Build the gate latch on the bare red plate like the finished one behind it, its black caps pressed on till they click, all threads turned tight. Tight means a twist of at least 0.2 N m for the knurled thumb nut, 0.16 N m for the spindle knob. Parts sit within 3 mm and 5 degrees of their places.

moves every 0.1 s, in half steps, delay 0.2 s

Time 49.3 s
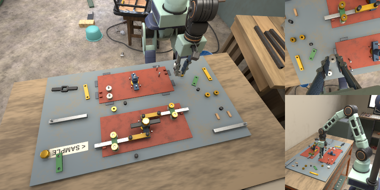C558 R541627366500600499404500474025e543496430

R415518566500508500500
R441524545
R470526524502502502500
R488518510
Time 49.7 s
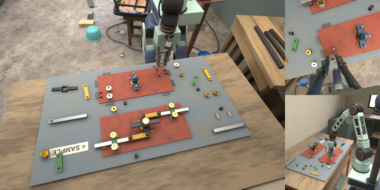C558 R523631379501600498402500478025e536494436

hold
R500500500
hold
R500500500
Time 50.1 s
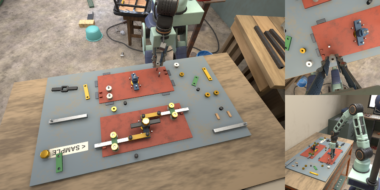C558 R522633381499600499402499479025e536494434

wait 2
R500502500
R502506500
R502514500
R500522500
R500532500
R500536500
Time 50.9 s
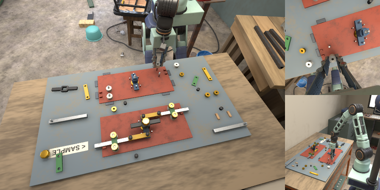C558 R522635381499600499402499479025e535495432

R500532502
R500524502
R500512502
hold
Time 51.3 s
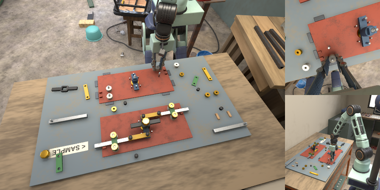C558 R522642381499600499402499479025e534498427

hold
R500500500500502500510
hold
R500500500500500500500
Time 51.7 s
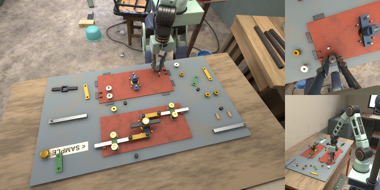C558 R522643381499600499402499479025e534499427

hold
hold
hold
R500480500
R502458500
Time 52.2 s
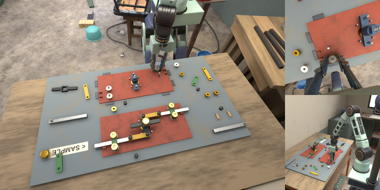C558 R522643381499600499402499479035e534499427

R519440506500500500503
R540438513500500500509
R571456523
R596480530
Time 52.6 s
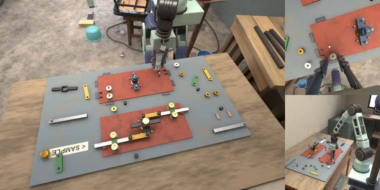C558 R525633382499600499402499479041e538493437

R600504531
R586518528
R559526521
R532524511
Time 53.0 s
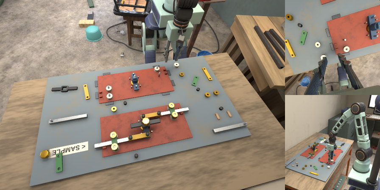C558 R544630388499600499402499479044e546490442

R513516505
hold
hold
hold
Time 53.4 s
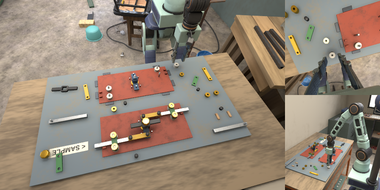C558 R551634390499600499402499479044e547491439

hold
R500522498
R500544498500498498500
R500548498e490522453
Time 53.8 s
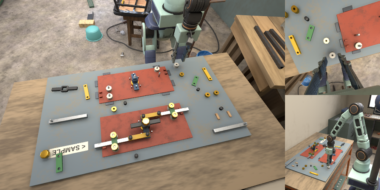C558 R551635390500600499402499479044e547492438

R500538500500500500500e491518463
R500520500
R500508500
R500500500
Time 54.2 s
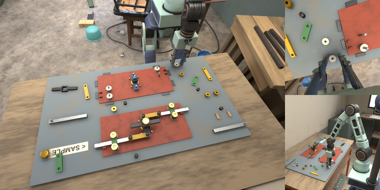C558 R551644390500600499402500479044e546496430

hold
R500500500500500500471
hold
hold
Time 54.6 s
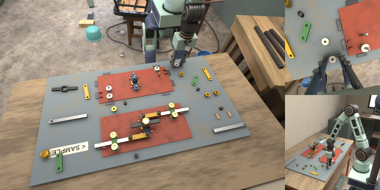C558 R551644390500600499402500479042e546496430

hold
hold
hold
hold
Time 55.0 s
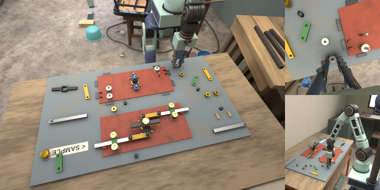C558 R551644390500600499402500479026e546496429

hold
R490480492
R474456480
R446444458
R421446438
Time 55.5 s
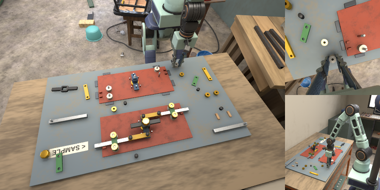C558 R548640388500600499402500479026e545494433

R407456427
R407470429
R433498449
R465520472
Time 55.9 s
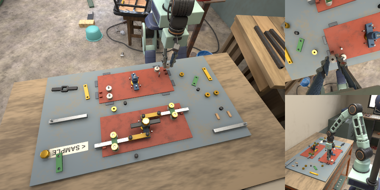C558 R529630374501600500402501479026e537495433

R486520489
R497508497
hold
R500500500
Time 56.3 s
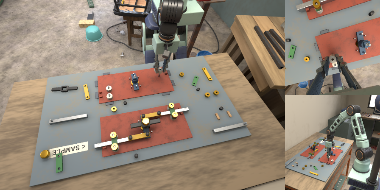C558 R524633370500600499402500479026e534498428

hold
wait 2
R500504498
R500508498
R500514498
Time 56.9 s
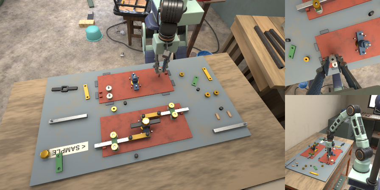C558 R524633370500600499402500479026e534498428

R500520500
R500530500
R500536500
R500532500
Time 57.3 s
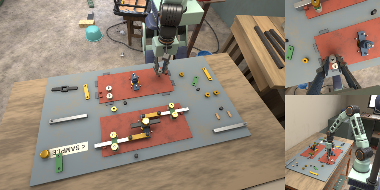C558 R524638370500600499402500479026e533500425

R500522500
R500512500
hold
hold
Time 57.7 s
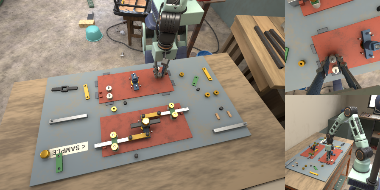C558 R524643369500600499402500479026e533502422

R500500500500500500510
R500500500500500500509
hold
hold
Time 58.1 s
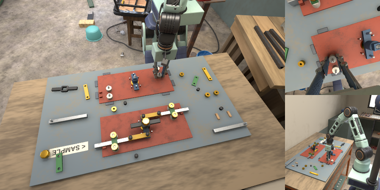C558 R524643369500600499402500479036e533502422

hold
hold
R500476498
R505450495500496500500
R527432477500484502500
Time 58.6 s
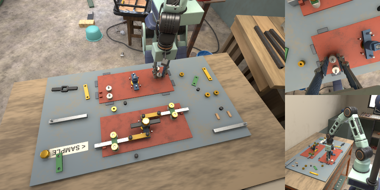C558 R524641369500600499402500479035e533502423

R554430456500470502500
R579442437500458502500
R589460427499450504500
R597476420499446504500
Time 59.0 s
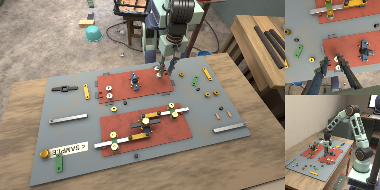C558 R535627361499600498408498460035e538498427

R599484419498446502500
R599490417498444502500
R599496419495446503500
R601502417496444501500
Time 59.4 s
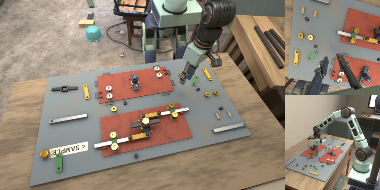C558 R556623344497600497432496427035e544504417

R599504419496446501500
R597508418496446501500
R601512419494446499500
R599516421494446499500
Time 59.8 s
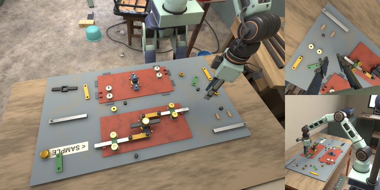C558 R578623326497600494468493406035e552516404

R597520420494446499500
R594526424494448499500
R582532431494454499500
R557536453494468499500
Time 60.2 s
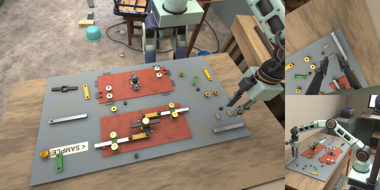C558 R601628307501600491512491401035e562536393

R530534474496484499500
R511518488
R503506495
hold
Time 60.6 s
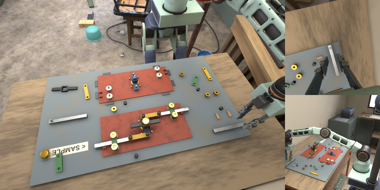C558 R607634302502599490523489403035e570550389

hold
hold
hold
R498524500
R498546502500502500500
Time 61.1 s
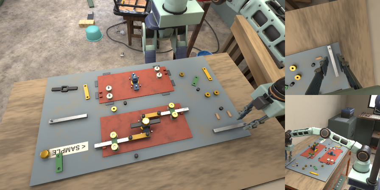C558 R607634302502599489522489403035e570550389

R498552502
R500536500
R500520500
hold
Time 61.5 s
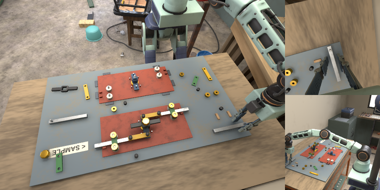C558 R607643302502599489522489403035e570554388

hold
R500498498500500500472
hold
R500502500
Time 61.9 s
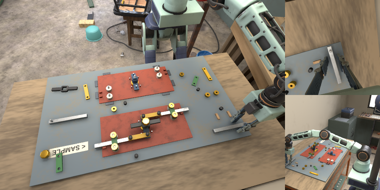C558 R607644302502599489522489403034e570554388

hold
hold
hold
hold
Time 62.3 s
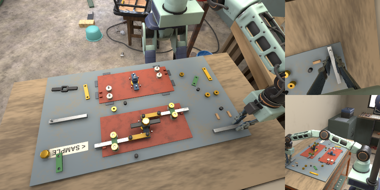C558 R607644302502599489522489403016e570555388

hold
R491478506500508500500
R478456516500522500500
R447438538498550500500
